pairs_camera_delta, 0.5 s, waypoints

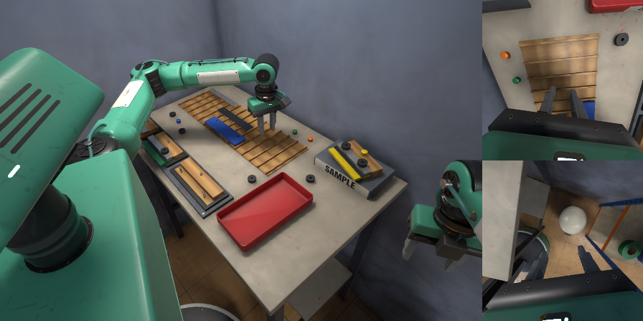R 357 187 534, 9 73 68, 92 20 -34, 61. L 86 -108 939, 8 73 68, -92 32 -23, 29. Base. Camera 652, -9 -72 -68

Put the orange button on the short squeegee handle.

R: position x=+0 y=+0 z=+0 | L: position x=+154 y=-13 z=+15 rotation rx=-2.3 ry=-21.5 rz=-21.2 | base forward=+0 left=+0 turn_left=+0.0
